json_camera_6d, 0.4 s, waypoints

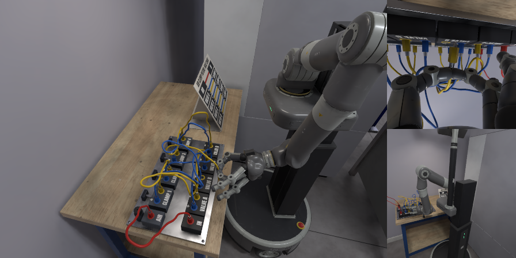R 93 161 788, -93 28 26, -2 64 -77, 0, tips 0 -10 158, 30 94 177, 0 7 160, -30 94 176. Base. Camera 747, -2 -76 -65
{"arm": {"position": [0.093, 0.161, 0.788], "rotation": [0.375, 0.721, 0.582, -0.024, 0.635, -0.772], "gripper": 0.000, "thumb": [0.000, -0.010, 0.158], "index": [0.030, 0.094, 0.177], "middle": [0.000, 0.007, 0.160], "ring": [-0.030, 0.094, 0.176]}, "base": [0.000, 0.000, 0.000]}

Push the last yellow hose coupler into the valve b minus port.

{"arm": {"position": [0.048, 0.152, 0.796], "rotation": [0.335, 0.727, 0.599, 0.002, 0.635, -0.772], "gripper": 0.000, "thumb": [0.000, 0.006, 0.146], "index": [0.030, 0.094, 0.176], "middle": [0.000, -0.020, 0.140], "ring": [-0.030, 0.094, 0.176]}, "base": [0.000, 0.000, 0.000]}
